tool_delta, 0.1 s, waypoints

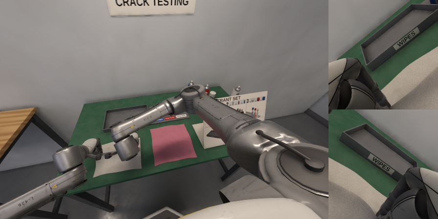R -176 626 334, 0 100 3, -18 -3 98, 0, tips 17 42 135, 18 56 136, 7 49 68, -11 47 60. L -347 626 303, -1 100 3, 18 3 -98, 0, tips 17 -42 135, 18 -55 135, 7 -48 68, -11 -47 60. Base. Head -22 44. Camera 684, 0 70 72, 100 0 0

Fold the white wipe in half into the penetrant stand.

R499506446500500500501t505535483i508465481m500500500r500500500 L501495445t505465482i507532482m500500500r500500500 B500500500 E504499
